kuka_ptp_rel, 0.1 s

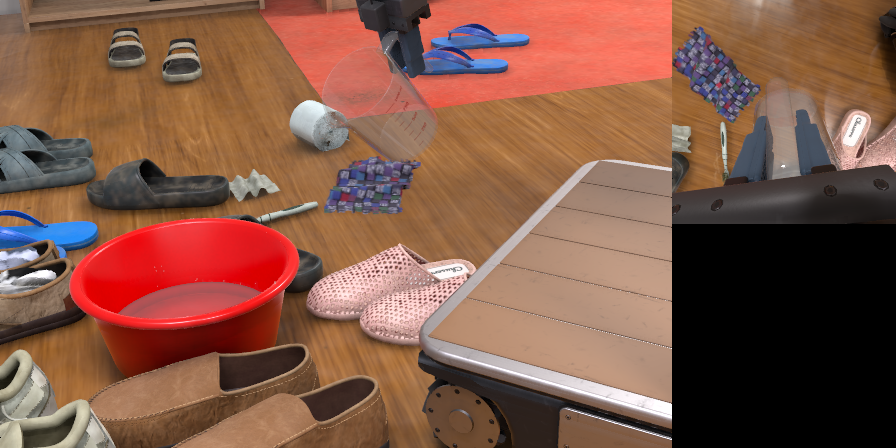R joints 44 -7 -22 101 -19 -92 -98, 625 -180 278, -6 -28 -96, -96 27 -1, 26. Torso joints 28. Camera -28 1005 657, 50 -75 -42, -84 -53 -5

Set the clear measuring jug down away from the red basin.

PTP_REL {A1 1.80, A2 0.39, A3 2.04, A4 -0.88, A5 3.42, A6 0.13, A7 -0.83}
GRIP(0.3)
